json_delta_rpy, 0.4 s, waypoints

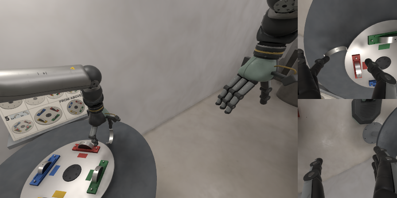R 432 -382 342, -1 0 -100, 0 100 0, 126, tips 0 -75 145, 23 74 147, 0 74 147, -23 74 147. L 607 119 103, 0 0 -100, -86 52 0, 92, tips 0 55 145, 23 -103 129, 0 -54 147, -23 -102 129. Base. Camera 143 -17 584, 82 -15 -55, -18 -98 0

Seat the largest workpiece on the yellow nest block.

{"right": {"position": {"x": -0.1, "y": -0.6, "z": -0.5}}, "left": {"position": {"x": 44.8, "y": -13.3, "z": 17.5}, "rotation": {"roll": 0.0, "pitch": -0.3, "yaw": 23.2}, "grip": 0.74, "thumb": {"thumb_x": 0.0, "thumb_y": 0.8, "thumb_z": -0.1}, "index": {"index_x": 0.0, "index_y": -0.3, "index_z": 0.0}, "middle": {"middle_x": 0.0, "middle_y": -0.4, "middle_z": 0.0}, "ring": {"ring_x": 0.0, "ring_y": -0.5, "ring_z": -0.3}}}
